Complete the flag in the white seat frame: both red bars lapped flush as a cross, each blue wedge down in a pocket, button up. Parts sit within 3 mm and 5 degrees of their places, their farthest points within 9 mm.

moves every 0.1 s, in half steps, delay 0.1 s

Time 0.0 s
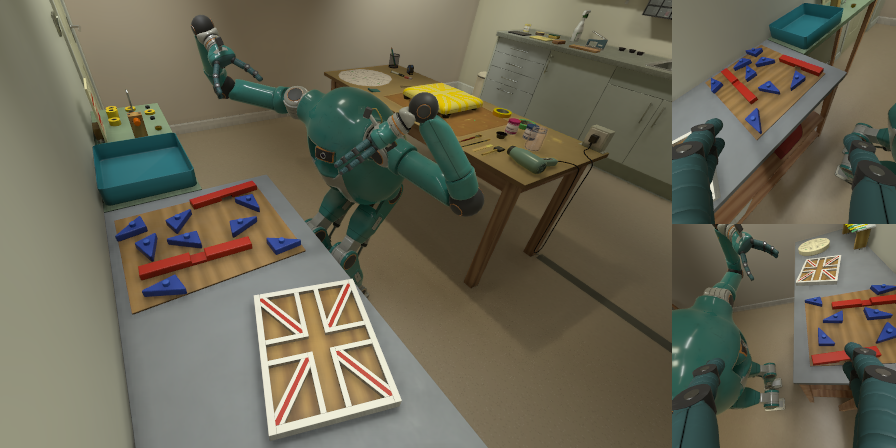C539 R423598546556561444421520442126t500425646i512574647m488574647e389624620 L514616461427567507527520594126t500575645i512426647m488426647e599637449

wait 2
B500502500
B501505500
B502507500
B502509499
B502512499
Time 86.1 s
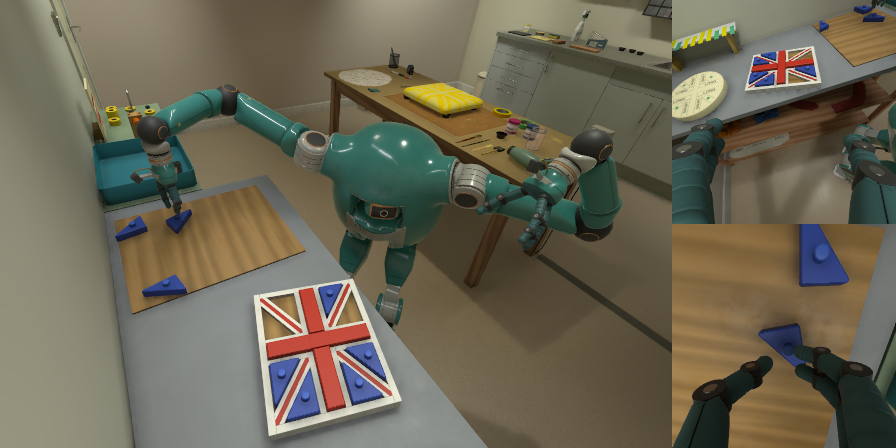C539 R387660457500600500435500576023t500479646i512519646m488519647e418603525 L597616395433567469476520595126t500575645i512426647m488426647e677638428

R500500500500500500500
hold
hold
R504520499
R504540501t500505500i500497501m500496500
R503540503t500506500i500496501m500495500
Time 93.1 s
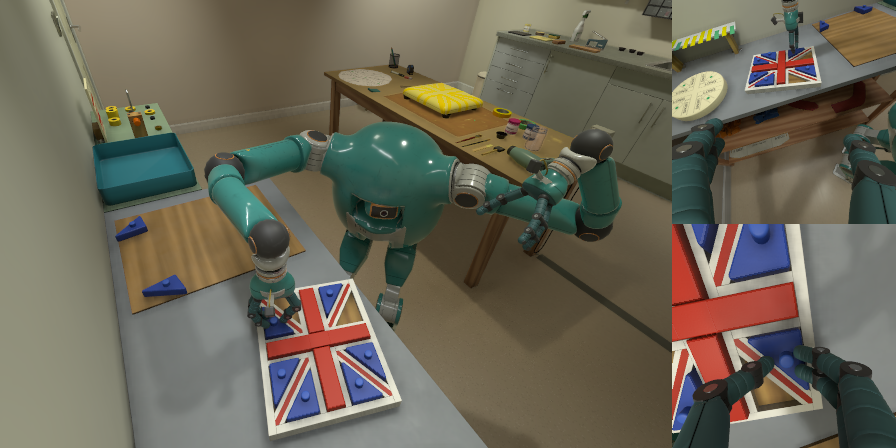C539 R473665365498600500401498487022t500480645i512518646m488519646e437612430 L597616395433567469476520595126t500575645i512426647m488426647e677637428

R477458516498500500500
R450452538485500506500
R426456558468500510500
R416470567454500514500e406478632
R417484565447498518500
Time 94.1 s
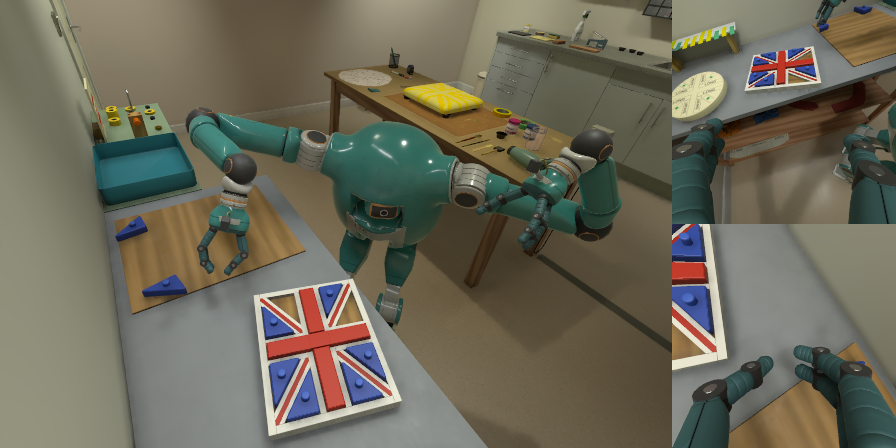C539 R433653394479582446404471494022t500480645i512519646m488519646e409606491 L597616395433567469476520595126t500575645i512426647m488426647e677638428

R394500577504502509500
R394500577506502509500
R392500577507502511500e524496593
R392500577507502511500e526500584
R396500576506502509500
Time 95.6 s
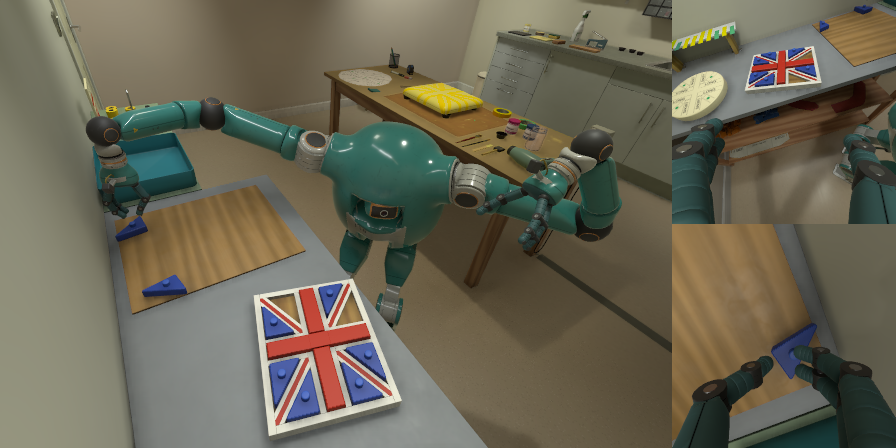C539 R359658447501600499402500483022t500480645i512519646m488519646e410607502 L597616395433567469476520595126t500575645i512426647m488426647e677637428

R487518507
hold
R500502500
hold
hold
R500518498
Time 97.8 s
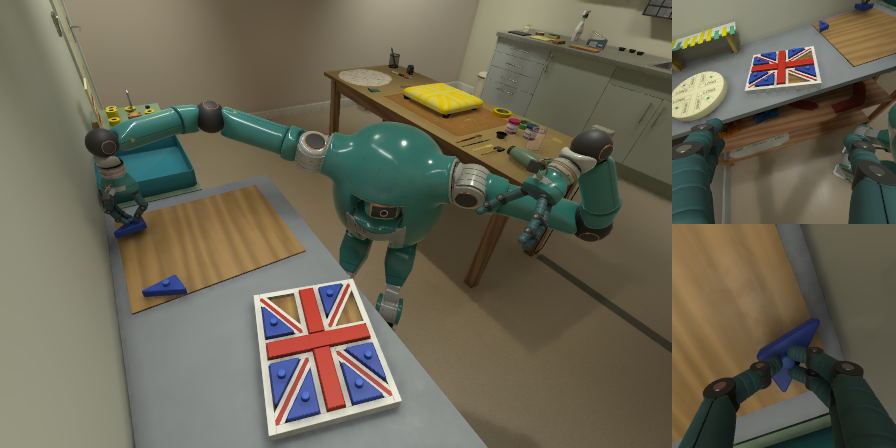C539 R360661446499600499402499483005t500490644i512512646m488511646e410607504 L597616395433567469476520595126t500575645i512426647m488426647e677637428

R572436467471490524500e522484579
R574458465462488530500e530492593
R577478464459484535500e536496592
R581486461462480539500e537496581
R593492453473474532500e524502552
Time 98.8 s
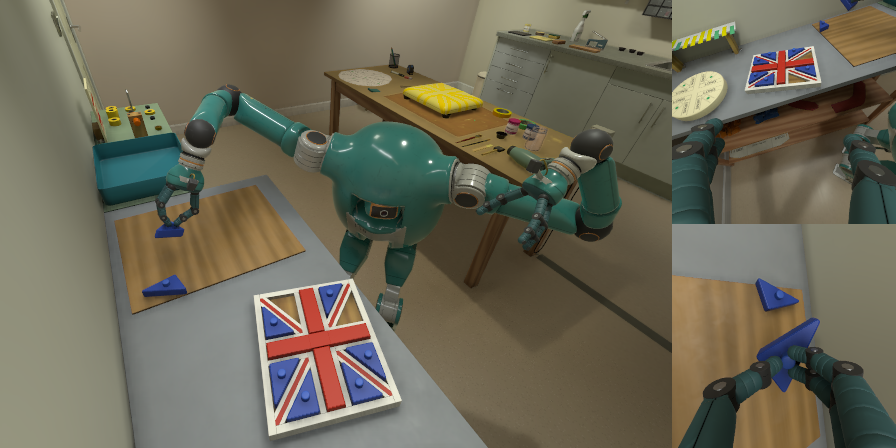C539 R407647421472583451426449456005t500490644i512512646m488511646e416603522 L597616395433567469476520595126t500575645i512426647m488426647e677637428

R608502439506464507500
R608500439503466505500
R606500440501466506500
R609500441504466507500
R606500440512466507500e492502374
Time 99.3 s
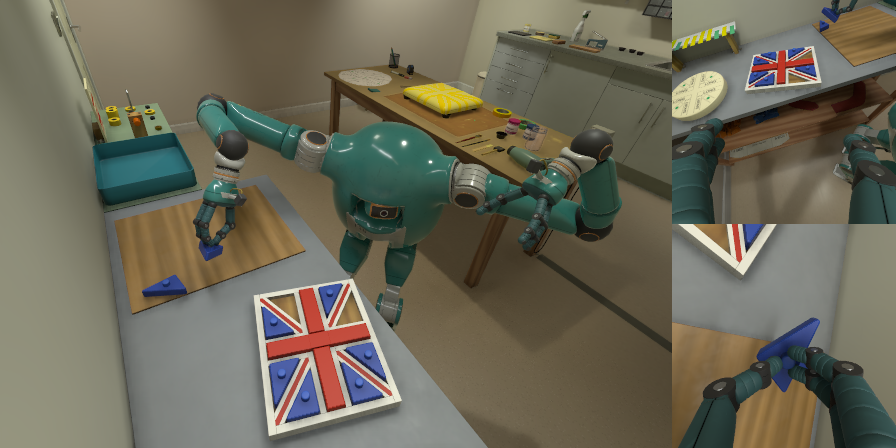C539 R437647404483583447448447433005t500490644i512512646m488511646e410605497 L597616395433567469476520595126t500575645i512426647m488426647e677637428

R602502441522468505500e507496360
R593504443535472501500t500513494i500488495e525492349
R584510448548476496500
R580514451554480492500
R579522453553484490500
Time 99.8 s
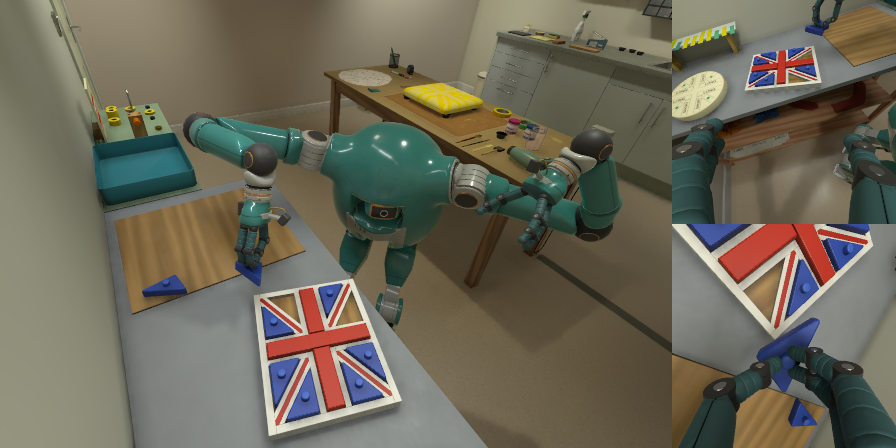C539 R463649390494596472469472409005t500490644i512512646m488511646e418604457 L597616395433568469476520595126t500575645i512426647m488426647e677637427

R572536457541488491500
R561550464526494495500
R536548478512498497500
R516536490504498499500
R503518497500500500500
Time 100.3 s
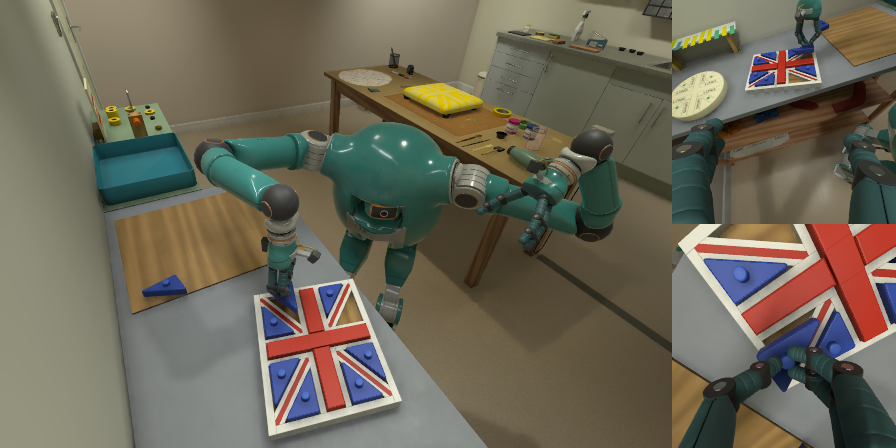C539 R478660382500600500476500403005t500490644i512512646m488511646e430609438 L597616395433567469476520595126t500575645i512426647m488426647e677637427

hold
hold
hold
hold
R500506500
R500510500498498500500
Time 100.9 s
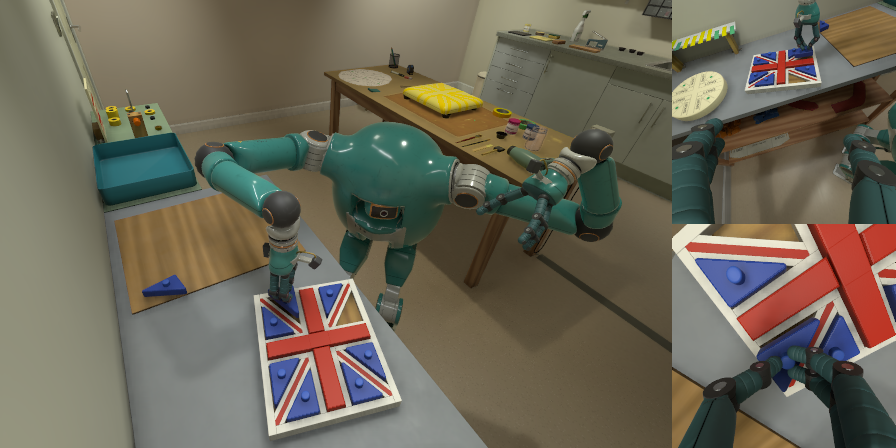C539 R478661382500600500476500403005t500490644i512512646m488511646e429610438 L597616395433567469476520595126t500575645i512426647m488426647e677638427

R500512500e499496502
R500510500498500500500e499496502
R500512500
R500518500
R500514500
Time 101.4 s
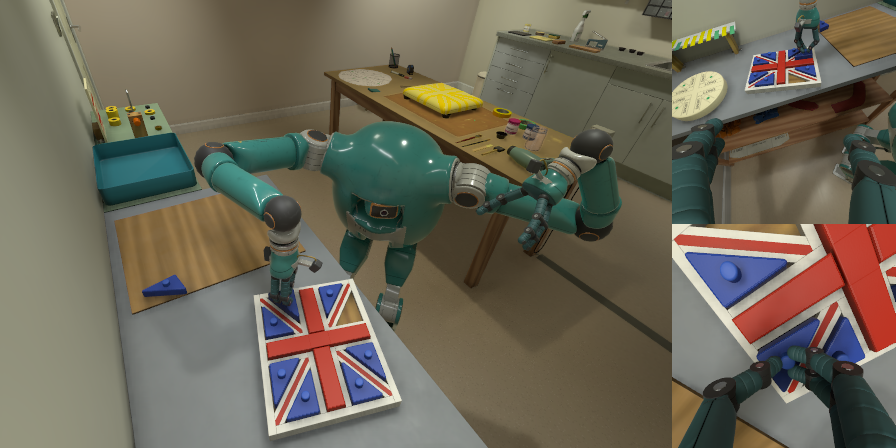C539 R478665382499600499476498403005t500490644i512512646m488511646e429610438 L597616395433567469476520595126t500575645i512426647m488426647e677637428

R500510500
R500506500
hold
hold
R500500500t500506497i500494497m500495498
R500498500t500499500i500499500m500499500
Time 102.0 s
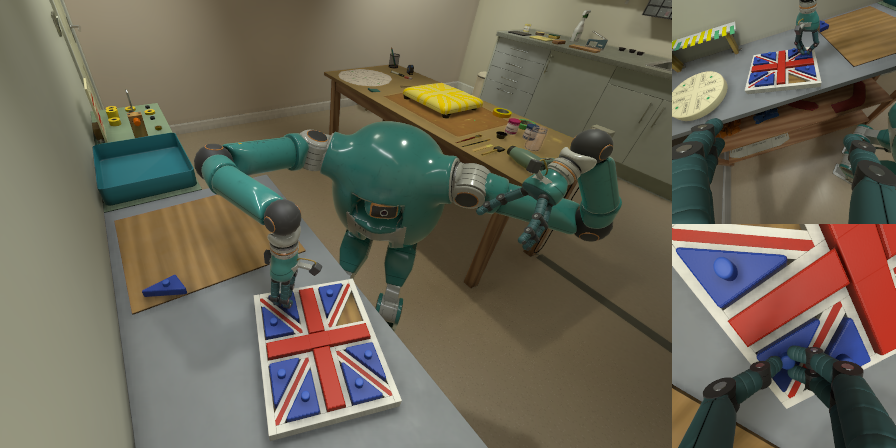C539 R478666382500600498476498403005t500490644i512512646m488511646e429611438 L597616395433567469476520595126t500575645i512426647m488426647e677637428

Rt500498500i500502500m500502500
Rt500498500i500503500m500503500
Rt500497500i500504500m500504500
Rt500494500i500506500m500506500
Rm500506500
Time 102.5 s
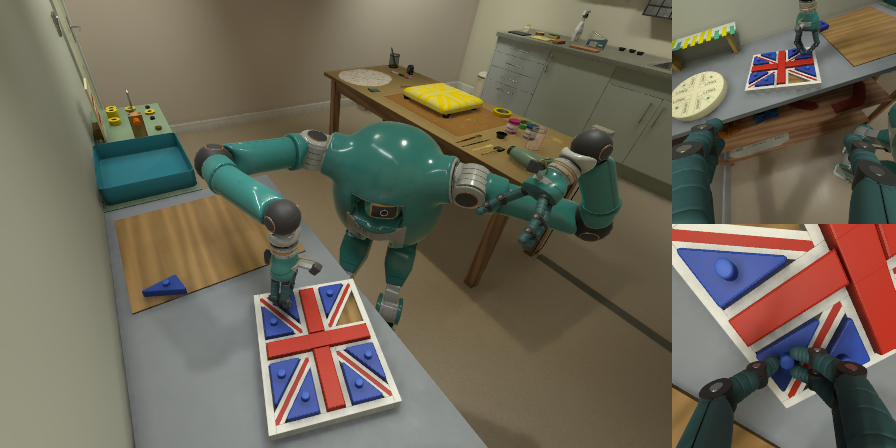C539 R478666381500600499476498403014t500485645i512516646m488516646e429611438 L597616395433567469476520595126t500575645i512426647m488426647e677637428

Rt500495501m500504501
R500496500
R500492500
R492478502
R481464505
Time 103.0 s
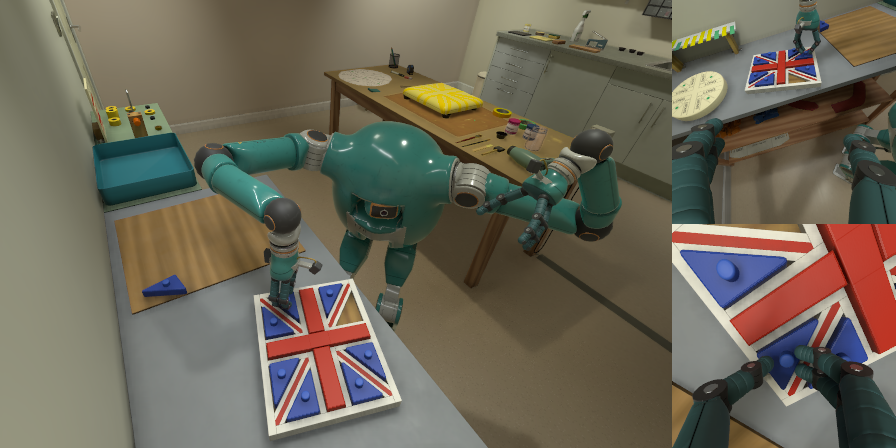C539 R477664382499600499476498403023t500480645i512520646m488520647e429610439 L597616395433567469476520595126t500575645i512426647m488426647e677637428

R451454510486504502500
R419454515468510504500
R408464519453516504500
R412480520445522502500
R412490518443526502500
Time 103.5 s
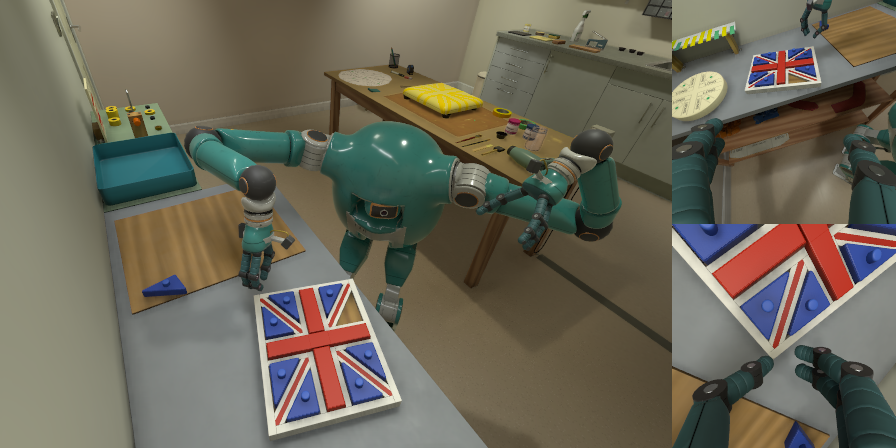C539 R458654385495594467466468412023t500480645i512520646m488520647e415607462 L597616395433567469476520595126t500575645i512426647m488426647e677637428

R408494519447526501500
R396496521466530496500
R381500520491534490500
R386502513519532485500
R401504509543528481500e504498468
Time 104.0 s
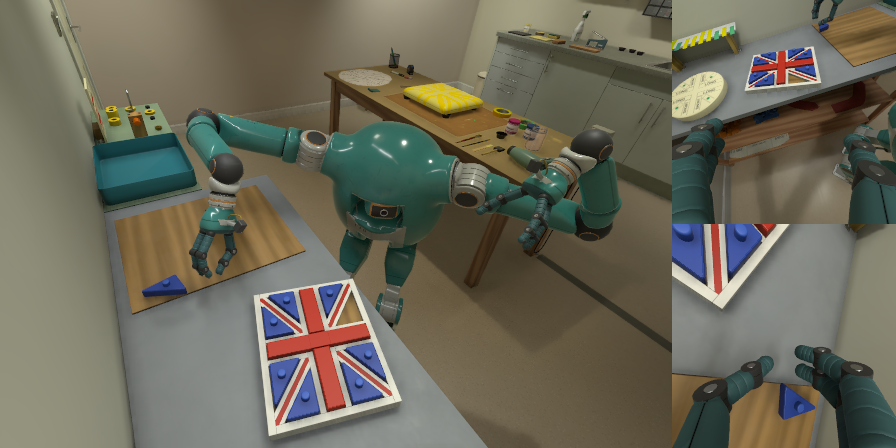C539 R429653389487587452441454433023t500480645i512520646m488520647e409608486 L597616395433567469476520595126t500575645i512426647m488426647e677637428

R415504507554524478500e509498432
R419508506556522477500e514500418
R421516508547518482500
R424526509536512489500
R442530509523508494500
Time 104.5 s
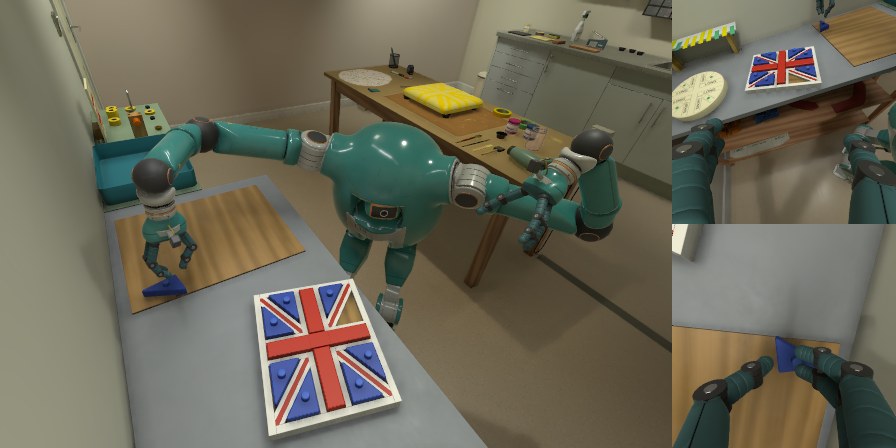C539 R407657392499600496424497435023t500480645i512520646m488520647e412609468 L597616395433567469476520595126t500575645i512426647m488426647e677637428

R468528504
R488518501
R496508501
hold
R500500500
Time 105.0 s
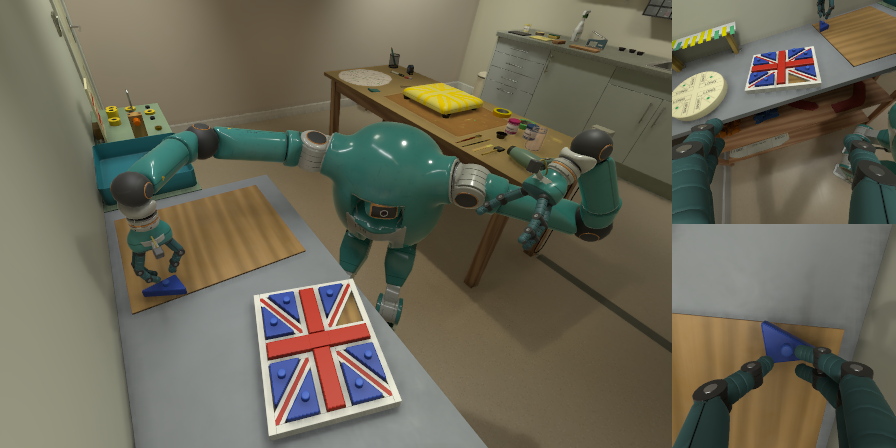C539 R403661393500600500423500436023t500480645i512520646m488520647e412611467 L597616395433567469476520595126t500575645i512426647m488426647e677637428

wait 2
R500518500
R500534498500498500500t500504500i500497501m500495500
R500536498t500505500i500491501m500494500
R502526500t500505500i500496500
R500516500t500505500i500494500m500494500
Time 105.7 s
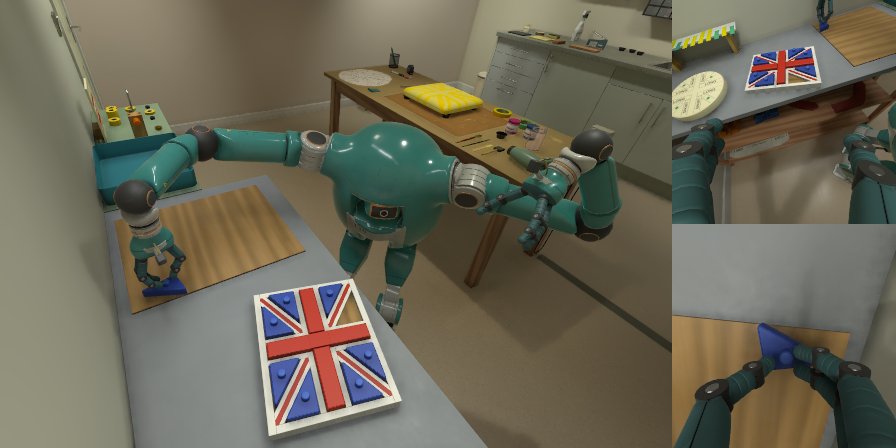C539 R403667393500600500424500435015t500484645i512515647m488516647e412613467 L597616395433567469476520595126t500575645i512426647m488426647e677637428

R500506500t500502499i500498499m500498499
R500504500t500507497i500493498m500494498
Rt500512495i500489496m500490496
Rt500516493i500487495m500487495
hold
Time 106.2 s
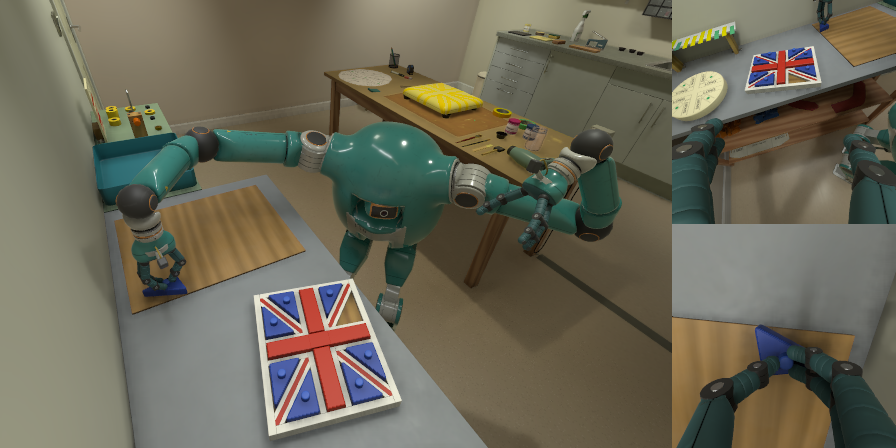C539 R403668393500600500424500435006t500488644i512510646m488511646e412613467 L597616395433567469476520595126t500575645i512426647m488426647e677637428

hold
R500498500
R500490500
R504470499
R514450498498502500500
R544430495488506501500
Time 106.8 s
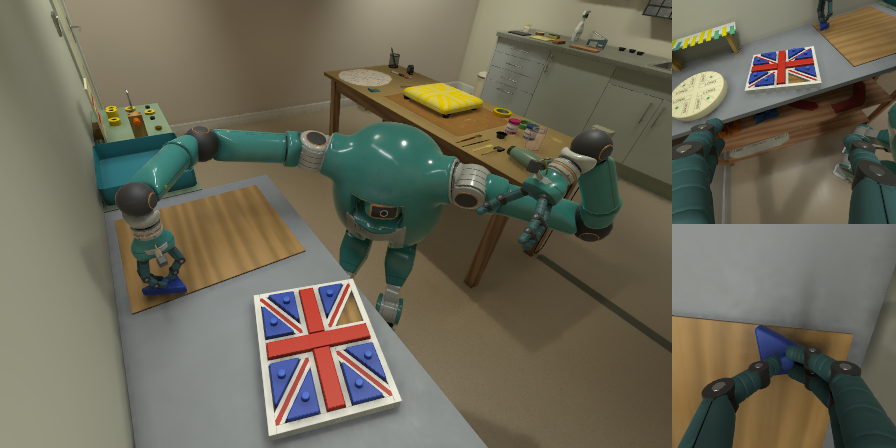C539 R404664393500600500424500435005t500489644i512510646m488511646e412611467 L597616395433567469476520595126t500575645i512426647m488426647e677637428

R570422492474514505500
R581436494460524506500
R581460494452532504500
R577480495450536498500
R575488493450540492500
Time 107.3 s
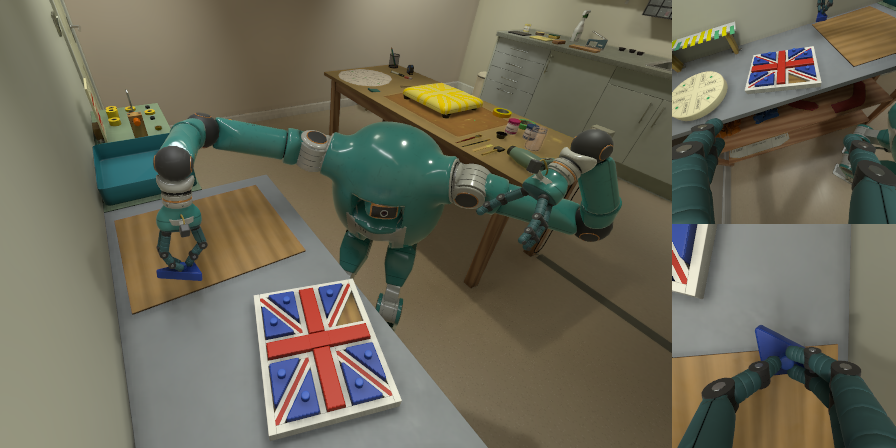C539 R422649390492595469413478456005t500489644i512510646m488511646e410607482 L597616395433567469476520595126t500575645i512426647m488426647e677637428

R580492492454542483500
R586496490462544473500e500494516
R592498489476548465500
R597500485487550458500
R599502485494550454500
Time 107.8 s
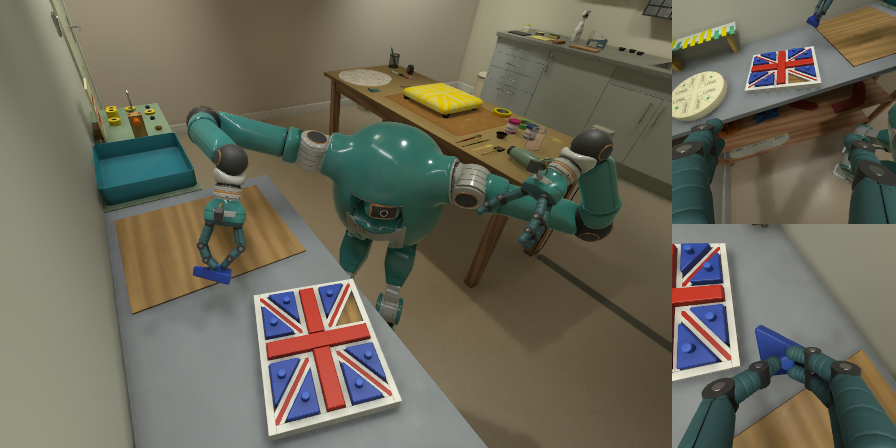C539 R446647387491582443400491502005t500489644i512510646m488511646e410606481 L597616395433567469476520595126t500575645i512426647m488426647e677637428

R597500485496548453500
R599498485497550455500e520496425
R599500485499550455500e527494421
R597500485501550454500
R597502485503548456500
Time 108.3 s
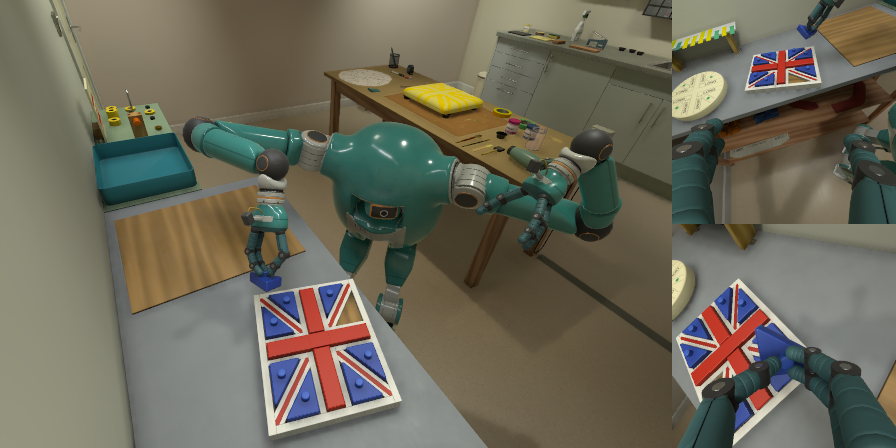C539 R473647383499582443417531546005t500489644i512510646m488511646e416606461 L597616395433567469476520595126t500575645i512426647m488426647e677637428

R593502484515548463500
R585502484529546468500
R581504485541544475500e574484409
R577508484547542482500
R578514484549538491500
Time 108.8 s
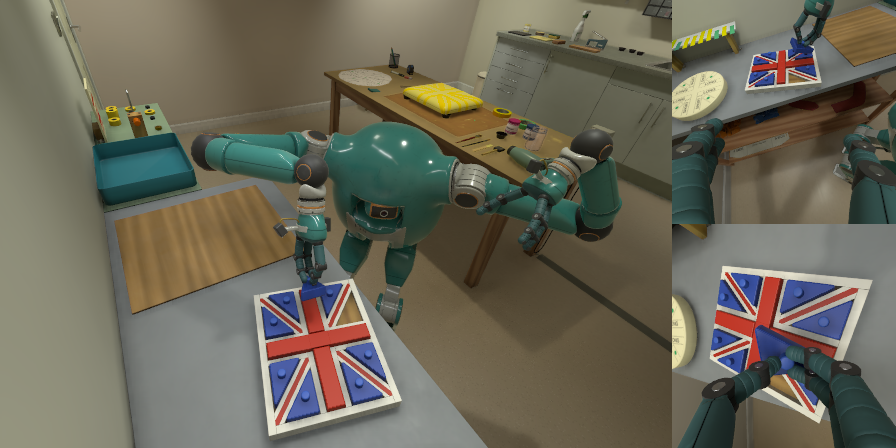C539 R497648380502593464456533583005t500489644i512510646m488511646e434604436 L597616395433568469476520595126t500575645i512426647m488426647e677637427

R580522483550534495500
R577538484541524498500
R567550487529516499500
R542546493515508500500
R518534497
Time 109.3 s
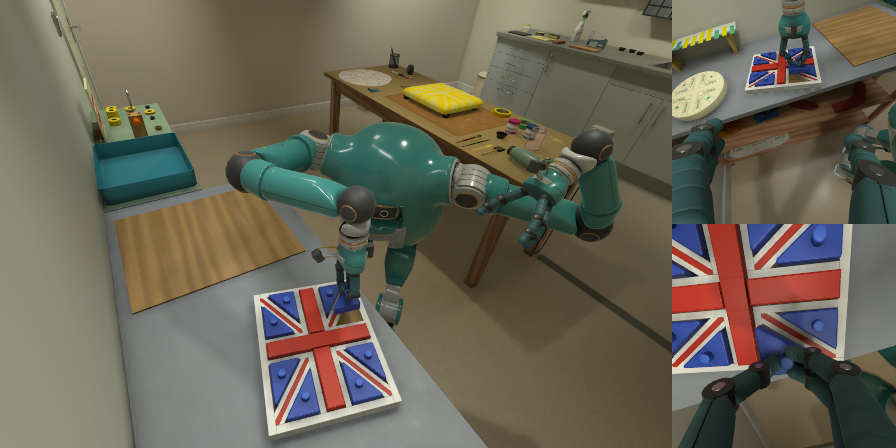C539 R516658377500600500479500598005t500489644i512510646m488511646e456608420 L597616395433568469476520595126t500575645i512426647m488426647e677637427

R504518499
hold
hold
hold
hold
R495504497502500500500
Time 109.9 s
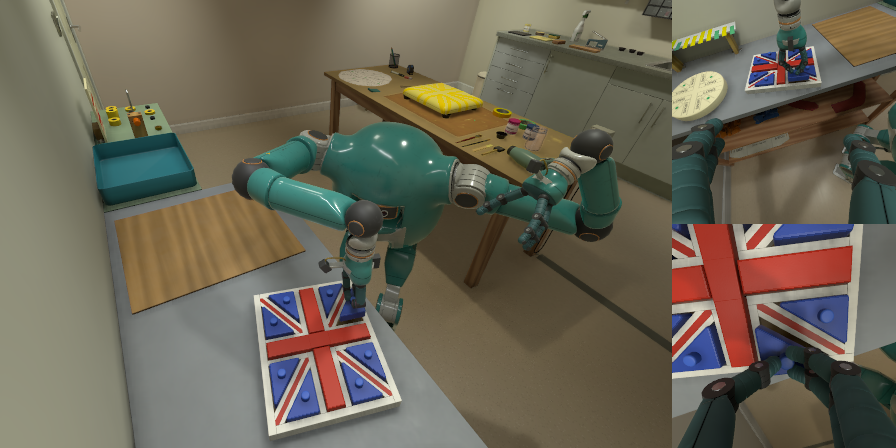C539 R517661377500600500479500598005t500489644i512510646m488511646e456609419 L597616395433567469476520595126t500575645i512426647m488426647e677637427

R491506496502502501500
R493506498502502501500
R498506499
R500508500
R500510500
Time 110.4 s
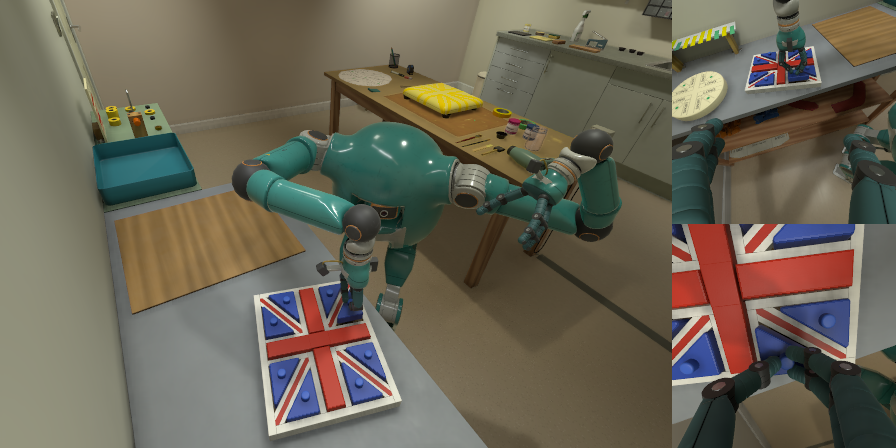C539 R516663376499600502480498598005t500489644i512510646m488511646e456610419 L597616395433567469476520595126t500575645i512426647m488426647e677638427

R500514500
R500516500
R500514500
R500512500
hold
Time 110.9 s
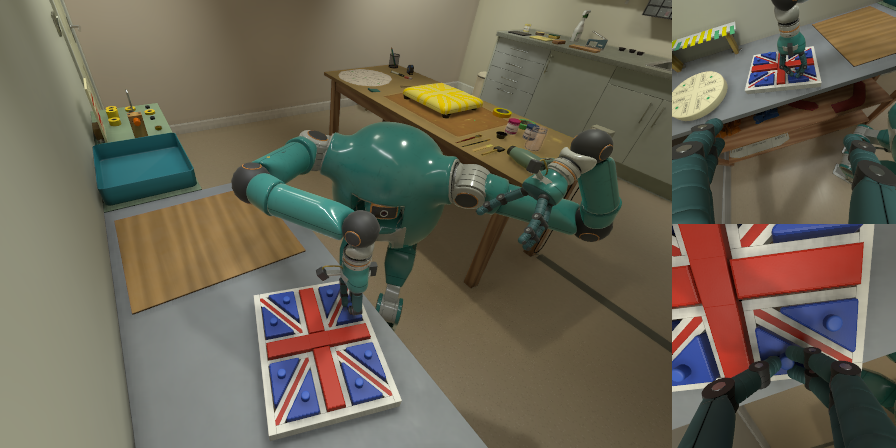C539 R516666376500600502480498598005t500489644i512510646m488511646e456612419 L597616395433567469476520595126t500575645i512426647m488426647e677638427

hold
Rt500510496i500491497m500491497
R500500500t500504499i500497499m500497499
Rt500499500i500501500m500501500
R500500500t500498500i500502500m500502500
Rt500497500i500503500m500503500
Rt500496500i500504500m500504500
Rt500493500i500507500m500506500
Rt500492500
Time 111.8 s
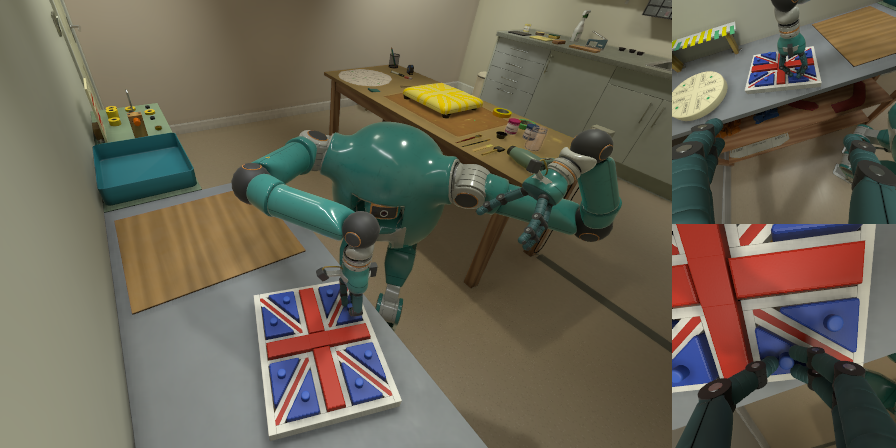C539 R516666376499600502480498598015t500484645i512515646m488516646e456612419 L597616395433567469476520595126t500575645i512426647m488426647e677638427

R500496500t500493501
R500490500t500494501
R500476500t500499501
R498456499t500502500
R495420495498500500500
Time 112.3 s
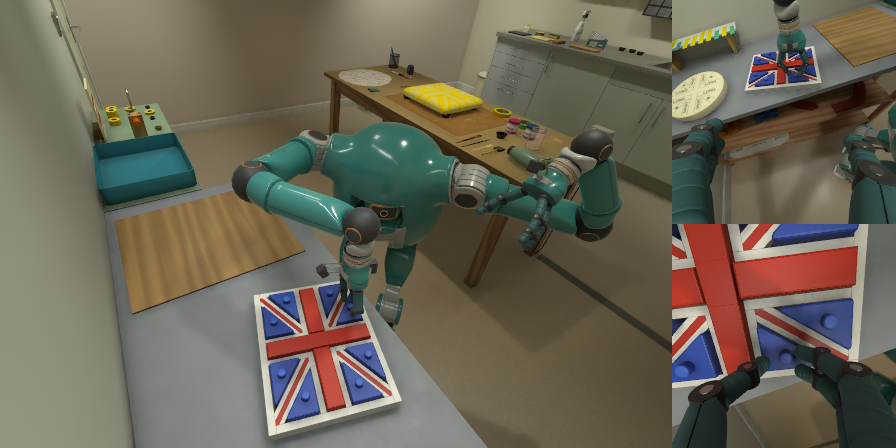C539 R516661376500600502480498598025t500477646i512519646m488519646e456610419 L597616395433567469476520595126t500575645i512426647m488426647e677638427

R492390492496500499500
R484390486482500494500
R477410481466500488500
R474438480450500484500
R477464481442500482500e417494554
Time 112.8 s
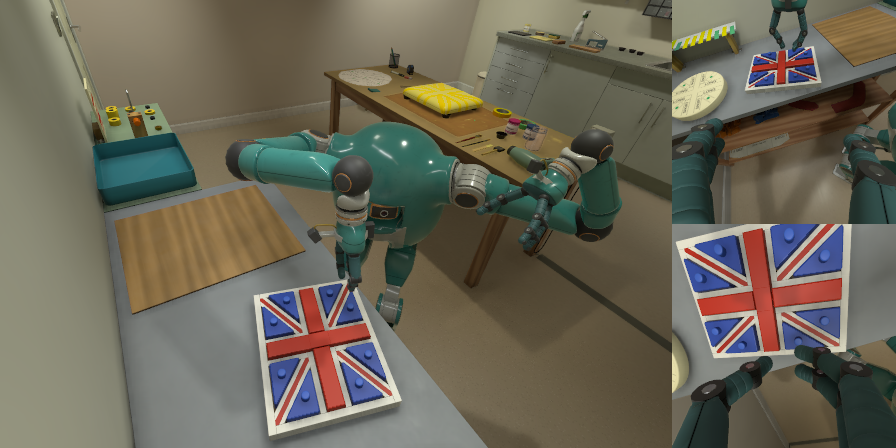C539 R511636371507597478481523595023t500479645i512519646m488519646e449599426 L597616395433567469476520595126t500575645i512426647m488426647e677638428

R480478485444500483500
R481480488452500483500
R484482487468500488500
R486482487482500494500
R492490492491500498500
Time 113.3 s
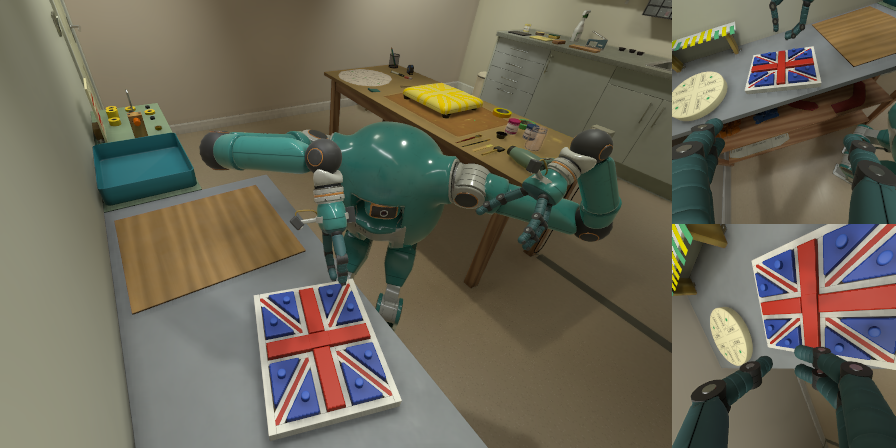C539 R507630367518581444486559580023t500479645i512519646m488519646e434601437 L597616395433567469476520595126t500575645i512426647m488426647e677638428

hold
R500500500
hold
hold
hold
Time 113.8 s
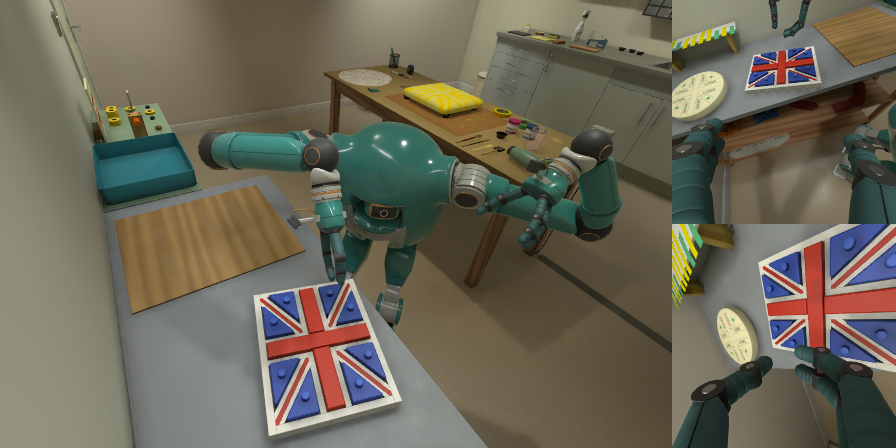C539 R507630366519580443486560579023t500479645i512519646m488519646e434601437 L597616395433567469476520595126t500575645i512426647m488426647e677637428

hold
hold
hold
hold
hold
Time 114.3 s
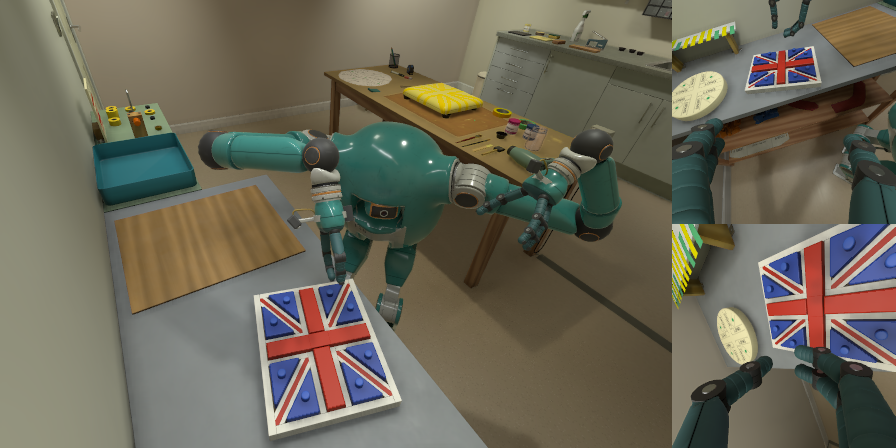C539 R507630366519580443486560579023t500479645i512519646m488519646e434601437 L597616395433567469476520595126t500575645i512426647m488426647e677637428

done
